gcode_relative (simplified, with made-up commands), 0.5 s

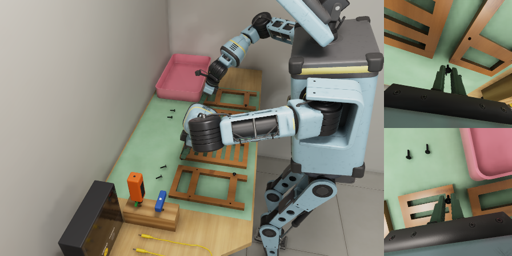R 517 -262 70, 36 3 -93, 10 -99 1, 14. L 478 154 73, 32 16 -94, -30 95 6, 14. Base. Camera 163 1034 992, 23 -73 -64, -95 -30 0

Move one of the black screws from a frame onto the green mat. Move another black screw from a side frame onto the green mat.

T1 G91 G1 X62.5 Y82.3 Z-20.8 A2.5 B-22.8 C0.0 S6.8
T2 G91 G1 X65.0 Y-19.8 Z-23.1 A5.3 B-22.4 C11.2 S6.8
